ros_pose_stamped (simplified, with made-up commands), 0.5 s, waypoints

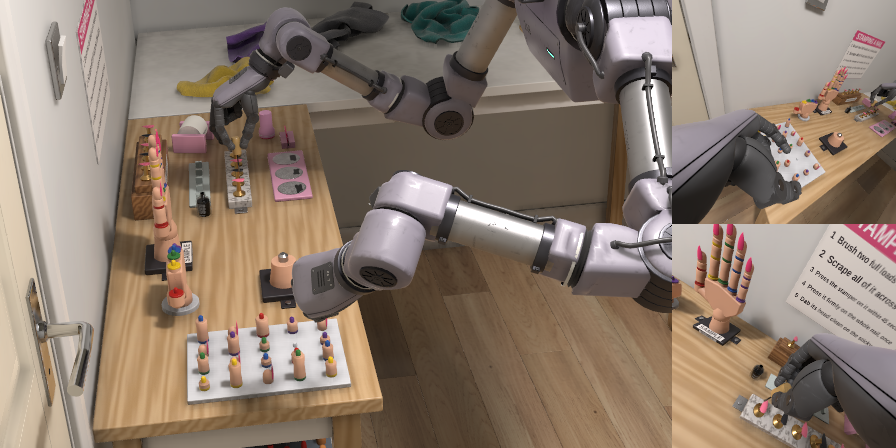R 547 -317 124, 3 9 -100, 100 -2 3, 7, tips 15 36 124, 21 57 125, 5 58 125, -12 43 56, -28 40 51. L 441 312 182, -29 -67 -69, -96 25 16, 23, tips 15 -20 125, 23 -73 125, 5 -43 74, -11 -40 66, -27 -38 59. Base. Camera 565 1565 949, -9 -88 -47, -99 13 -5
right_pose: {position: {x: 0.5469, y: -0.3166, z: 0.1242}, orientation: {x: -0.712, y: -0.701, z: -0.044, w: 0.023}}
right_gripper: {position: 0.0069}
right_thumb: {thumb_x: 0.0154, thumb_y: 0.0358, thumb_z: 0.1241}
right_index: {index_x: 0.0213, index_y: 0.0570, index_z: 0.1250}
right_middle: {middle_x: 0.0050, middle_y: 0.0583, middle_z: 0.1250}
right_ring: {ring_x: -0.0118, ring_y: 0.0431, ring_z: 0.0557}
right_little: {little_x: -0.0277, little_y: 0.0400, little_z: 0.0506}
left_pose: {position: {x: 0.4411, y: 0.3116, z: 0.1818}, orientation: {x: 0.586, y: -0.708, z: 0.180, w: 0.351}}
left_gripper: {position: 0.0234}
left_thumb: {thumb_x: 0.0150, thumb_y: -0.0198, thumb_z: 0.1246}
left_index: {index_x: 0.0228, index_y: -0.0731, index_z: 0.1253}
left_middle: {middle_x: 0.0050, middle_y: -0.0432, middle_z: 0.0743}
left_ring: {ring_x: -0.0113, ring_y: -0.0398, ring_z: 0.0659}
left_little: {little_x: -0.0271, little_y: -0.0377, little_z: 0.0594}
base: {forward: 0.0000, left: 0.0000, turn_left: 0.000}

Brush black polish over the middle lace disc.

right_pose: {position: {x: 0.6190, y: -0.2777, z: 0.1243}, orientation: {x: -0.710, y: -0.704, z: -0.003, w: -0.016}}
right_gripper: {position: 0.0000}
right_thumb: {thumb_x: 0.0174, thumb_y: 0.0588, thumb_z: 0.1151}
right_index: {index_x: 0.0203, index_y: 0.0461, index_z: 0.1211}
right_middle: {middle_x: 0.0050, middle_y: 0.0463, middle_z: 0.1191}
right_ring: {ring_x: -0.0116, ring_y: 0.0432, ring_z: 0.0558}
right_little: {little_x: -0.0274, little_y: 0.0398, little_z: 0.0511}
left_pose: {position: {x: 0.4409, y: 0.3114, z: 0.1817}, orientation: {x: 0.588, y: -0.707, z: 0.179, w: 0.350}}
left_gripper: {position: 0.0238}
left_thumb: {thumb_x: 0.0143, thumb_y: -0.0196, thumb_z: 0.1238}
left_index: {index_x: 0.0228, index_y: -0.0735, index_z: 0.1253}
left_middle: {middle_x: 0.0050, middle_y: -0.0432, middle_z: 0.0744}
left_ring: {ring_x: -0.0113, ring_y: -0.0398, ring_z: 0.0660}
left_little: {little_x: -0.0274, little_y: -0.0376, little_z: 0.0591}
base: {forward: -0.0001, left: -0.0004, turn_left: 0.000}
